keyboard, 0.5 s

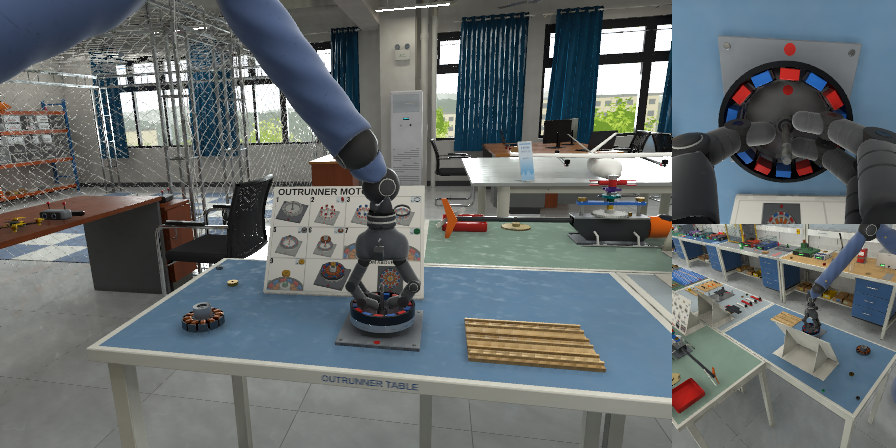R 87 399 906, 0 100 0, -97 1 24, 15, tips 0 -20 159, 15 18 160, -15 17 160. Base. Camera 441, -1 23 97, 100 4 0

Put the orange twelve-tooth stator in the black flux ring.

> r13
